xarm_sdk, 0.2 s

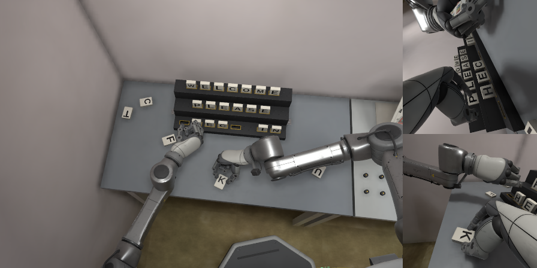R 474 124 868, -42 34 -84, 63 77 0, 16, tips 15 28 134, 17 72 135, 7 47 76, -11 44 69. L 673 205 945, 93 -3 -36, -3 99 -15, 19, tips 15 -26 134, 17 -75 135, 7 -47 73, -11 -45 65. Base. Camera 198 185 2088, 35 -1 -94, -19 -98 -6
right.set_servo_cartesian([473.7, 123.9, 867.8, -179.8, -32.9, 140.6])
right.set_gripper_position(129)
right.move_thumb(14.8, 27.6, 134.0)
right.move_index(17.1, 72.1, 135.2)
right.move_middle(6.7, 47.1, 76.4)
right.move_ring(-10.6, 43.5, 68.6)
left.set_servo_cartesian([672.7, 204.9, 945.1, -156.7, 67.1, -156.8])
left.set_gripper_position(155)
left.move_thumb(14.6, -26.1, 134.0)
left.move_index(16.6, -75.1, 135.3)
left.move_middle(6.7, -47.2, 72.7)
left.move_ring(-10.6, -44.5, 65.5)
base.move(0.0, 0.0, 0.0)

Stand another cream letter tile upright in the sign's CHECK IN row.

right.set_servo_cartesian([476.2, 120.7, 884.6, -181.1, -25.3, 143.9])
right.set_gripper_position(10)
right.move_thumb(15.3, 39.1, 131.5)
right.move_index(18.0, 62.1, 132.7)
right.move_middle(6.7, 47.1, 73.5)
right.move_ring(-10.6, 43.5, 66.4)
left.set_servo_cartesian([698.8, 238.1, 996.2, -146.5, 61.0, -128.0])
left.set_gripper_position(161)
left.move_thumb(14.7, -25.7, 134.0)
left.move_index(16.6, -74.9, 135.3)
left.move_middle(6.7, -48.1, 76.1)
left.move_ring(-10.6, -43.6, 70.3)
